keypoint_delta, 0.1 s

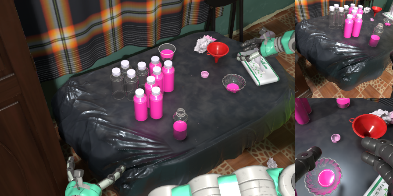R 355 1075 1231, -73 55 39, 47 1 88, 55, tips 0 -40 146, 12 32 147, -12 32 147. L -175 962 624, 18 31 93, 98 -4 -17, 126, tips 0 75 145, 12 -74 147, -12 -74 147. Camera 1240, -2 74 68, 100 3 0

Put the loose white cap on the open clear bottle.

R454517485518512532522505510t500502499i500496499m500496499 L500500500
